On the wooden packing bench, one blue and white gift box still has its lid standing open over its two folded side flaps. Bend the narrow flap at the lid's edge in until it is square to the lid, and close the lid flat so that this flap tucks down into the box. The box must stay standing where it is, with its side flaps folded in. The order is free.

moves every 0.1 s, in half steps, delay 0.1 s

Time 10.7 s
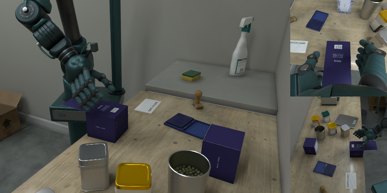C524 R467580433569568475467499406108t500436644i535562647m512562647r488562647l465562647

R500500500
hold
hold
Rl500504501
Rl500510498
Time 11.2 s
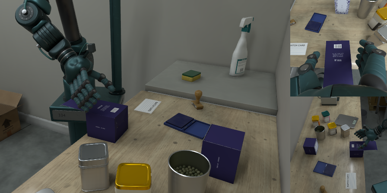C524 R467581433569567473464500407108t500436644i535562647m512562647r488562647l465563647

Rl500518494
Rl500520492
Rl500519491
Rl500514493
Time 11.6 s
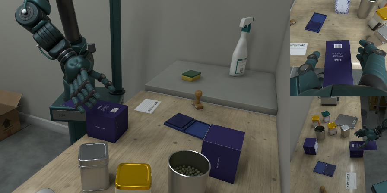C524 R467581433569567473464500407108t500436644i535562647m512562647r488562647l465584640

Rl500511494
Rl500508496
Rl500507496
Rl500507496
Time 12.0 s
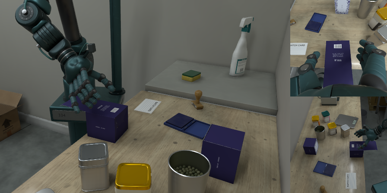C524 R467581433569567473464500407107t500436644i535562647m512562647r488562647l465596634

Rl500507495
hold
hold
R498514500502500500500l500502499
R496530500l500502498
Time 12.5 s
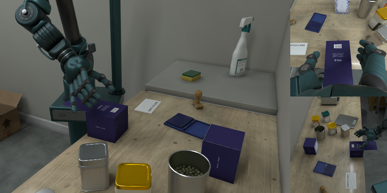C524 R467581433569567473464500407108t500436644i535562647m512562647r488562647l465604628

R496544500
R496548502
R498546500
R500538500
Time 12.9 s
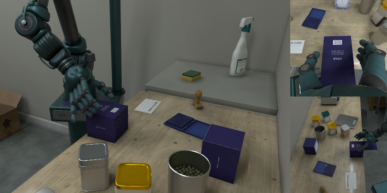C524 R466590433569567473464500407108t500436644i535562647m512562647r488562647l465605627

R500530500
R500524500
R500514500
hold
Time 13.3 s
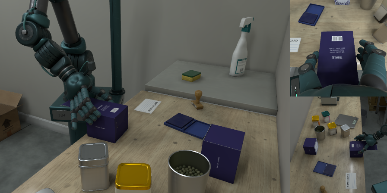C524 R466595433569567473464500407108t500436644i535562647m512562647r488562647l465605627

Rl500503497
hold
Rl500503497
Rm500489502r500489502l500501499
Rl500499501
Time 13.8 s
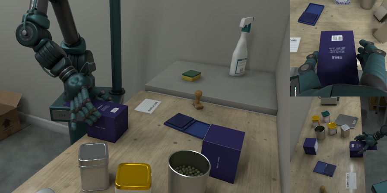C524 R466596433569567473464500407108t500436644i535562647m512562647r488562647l465607624

Rm500490501r500490501l500498502
Rm500494500r500494500l500498502
Rm500496500r500496500l500498502
Rm500496500r500495500l500498502
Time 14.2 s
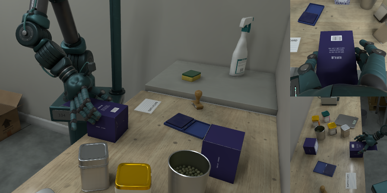C524 R466596433569567473464500407098t500435644i535562647m512551648r488551648l465606626

Rm500495500r500495500
hold
hold
Rm500497500
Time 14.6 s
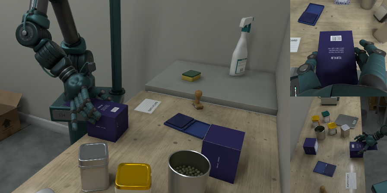C524 R466596433569567473464500407098t500433644i535562647m512549648r488549648l465604628

Rt500503501
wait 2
R502490496508498500500
R504480492516494501500
R509474486524490503500
R511472483530488506500
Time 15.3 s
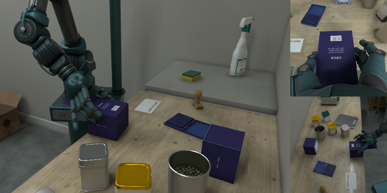C524 R466593432569569480466507406098t500433644i535562647m512549648r488549648l465604628

R513472481531488510500
R517476481531488514500
R521478481527486518500
R525480479527486522500
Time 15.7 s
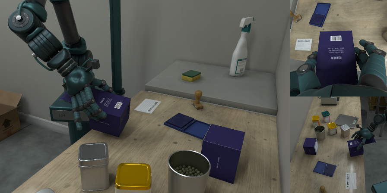C524 R469588429564577501473525407098t500433644i535562647m512549648r488549648l465604628

R527482480525486526500
R531484480522486527500
R533488482518486529500
R533490482516488531500
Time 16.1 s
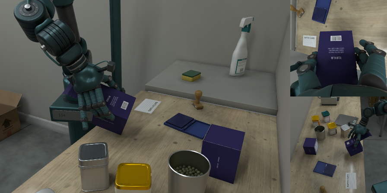C524 R475585426548585521476535410098t500433644i535562647m512549648r488549648l465604628

R533492486514490531500
R533494486512490531500
R533498488510492531500
R533500488508492533500
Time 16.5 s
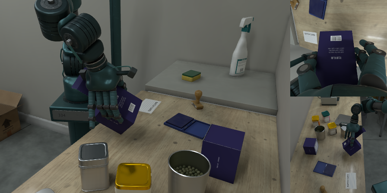C524 R481583423527591532475538411098t500433644i535562647m512549648r488549648l465604628

R535502490506492534500
R535504492504494536500
R537508492502494538500
R535512492502494538500
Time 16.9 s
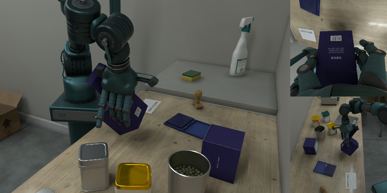C524 R487584421502593536469535411098t500433644i535562647m512549648r488549648l465604628

R532514494500496536500
R530516494498496536500
R530516496496496536500
R530522496494496536500
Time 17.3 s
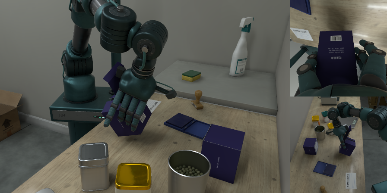C524 R493586420477591535464526410098t500433644i535562647m512549648r488549648l465604628

R528522500494496536500
R528528498492496536500
R526528500492496536500
R522528499492496534500
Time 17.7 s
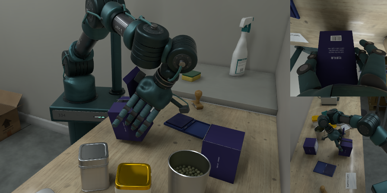C524 R499591419455584530462512408098t500433644i535562647m512549648r488549648l465604628

R520526501492496528500
R514522501493498522500
R508514502495498512500
hold
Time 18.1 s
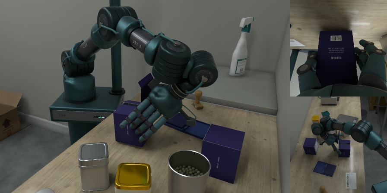C524 R502596419439576524462500407098t500433644i535562647m512549648r488549648l465604628

hold
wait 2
R500502500
R500506500
R502508498
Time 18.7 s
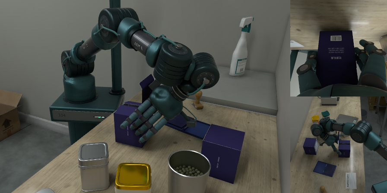C524 R502597419439576524463499407098t500433644i535562647m512549648r488549648l465604628

R502506498
hold
R502502500
hold
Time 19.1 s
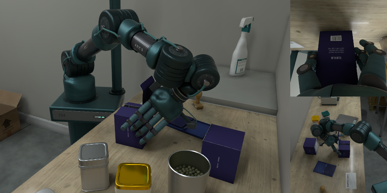C524 R502597419439575524463499407098t500433644i535562647m512549648r488549648l465604628

hold
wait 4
R500498498
hold
hold
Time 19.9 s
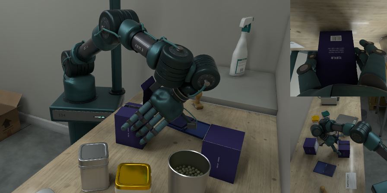C524 R502597419439575524463499407098t500433644i535562647m512549648r488549648l465604628

hold
Rt500501500m500505500r500505500
Rt500501500m500503501r500503501
Rt500499500r500503501
Rt500499500m500502501r500502501
Rm500503500r500503500
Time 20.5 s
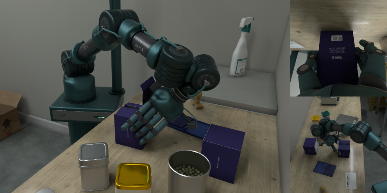C524 R502597419439575524463499407101t500434644i535562647m512553649r488553649l465604628

Rm500504500r500504500
Rm500504500r500504500
Rm500504500r500504500
Rm500504500r500504500
Rm500505499r500505499
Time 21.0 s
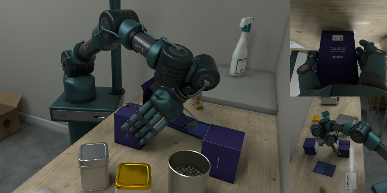C524 R502597419439575524463500407106t500433644i535562647m512558649r488558649l465604628

Rm500506499r500507499
Rm500507499r500507499
Rr500506499
R504496498500500498500m500505499r500506499
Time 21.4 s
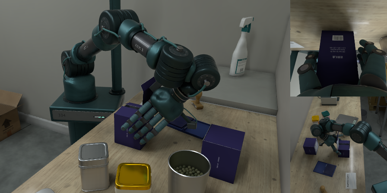C524 R502597419439575524463500407113t500433644i535562647m512564648r488565648l465604628

R510488495498500494500m500505499r500506499
R518480493499498490500t500501500m500505499r500505499
R524476493499496486500m500505499r500505498
R528470494501494484500m500505499
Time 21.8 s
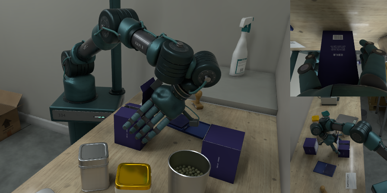C524 R505595418442578523464501407121t500433644i535562647m512571647r488573647l465604628

R529466492501492482500m500504499r500503499
R531464492503490480500
R531460492503486480500
R528458494503484480500
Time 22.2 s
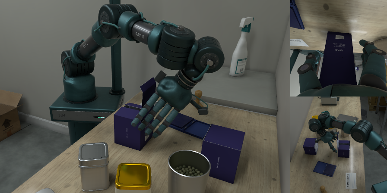C524 R510589416450584521469506405124t500434644i535562647m512576646r488576646l465604628

R528456494505482480500
R522466493505484482500
R512482497
R502496498
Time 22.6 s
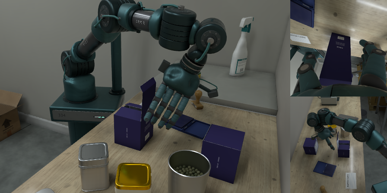C524 R516581415460589519481512403124t500434644i535562647m512576646r488576646l465604628

hold
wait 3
R500502502
hold
hold
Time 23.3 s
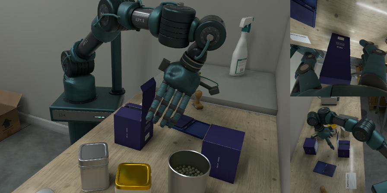C524 R516581415460590519482513402124t500434644i535562647m512576646r488576646l465604628

hold
R510482497502490492500t500501501i500497500m500495501r500494501l500467519
R518464495505480482500t500505501i500494500m500491501r500491501l500463519
R522454493507472478500t500508501i500496500m500489500r500489500l500466513
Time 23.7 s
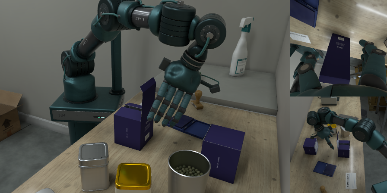C524 R518577415464592518489515402118t500435644i535559647m512571647r488571647l465580643

R522456493507468476500t500509501i500496500m500490500r500489500l500481504
R522458493505466476500t500507500i500495500m500490499r500489500l500488501
R518456493503466478500m500490499r500489500l500489500
R514460493503466480500t500504500m500497500r500495500l500491500
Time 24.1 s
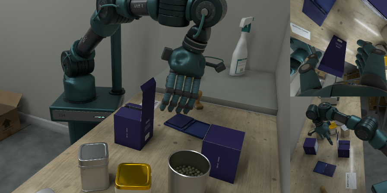C524 R523569413475596515514519403096t500442645i535554647m512557647r488557647l465558647

R510462495503466480500m500497500r500496500l500496500
R506464494503464480500t500499500m500497500l500497500
R504468494501462482500t500501500r500498500
R500472494501462484500t500499500i500499500m500499500l500499500
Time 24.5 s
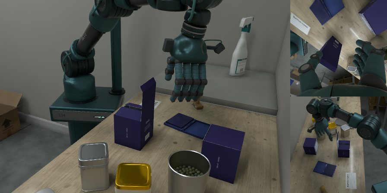C524 R524562412484598513537518409092t500443645i535553647m512554647r488554647l465554647

R496476496501462486500t500509500i500496500m500497500r500496500l500496500
R494480498501462488500t500502499i500499500m500499500r500499500l500499500
R492482498501462488500t500505500i500498500m500497500r500498500l500498500
R490486497501460490500t500499499i500502500m500501500r500501500l500501500
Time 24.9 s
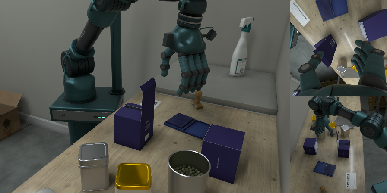C524 R524558411490599510561514422087t500447645i535551647m512552647r488551647l465551647

R490490497498460492500m500501500
R490492497498460492500
R490494499500460494500
R492498502500464496500t500499500
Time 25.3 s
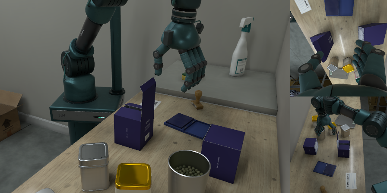C524 R522555411494600508581509442088t500446644i535552647m512552647r488552647l465552647

R492502498500470496500
R496500500
R500500500500494498500
hold
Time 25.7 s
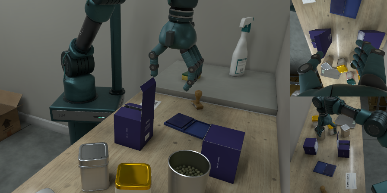C524 R521555410495600507590507457089t500445644i535553647m512552647r488552647l465552647

hold
hold
Ri500506501m500481500r500481500l500506501
Rm500484501r500484501l500507501
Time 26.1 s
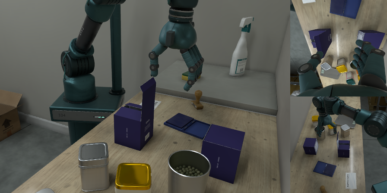C524 R521555410495600507590507457088t500445644i535553647m512552647r488551647l465552647

Ri500507501m500480499r500480499l500507501
Ri500507500m500481497r500481497l500507500
Ri500507500m500481496r500481496l500507500
Ri500507499m500482495r500481495l500507499
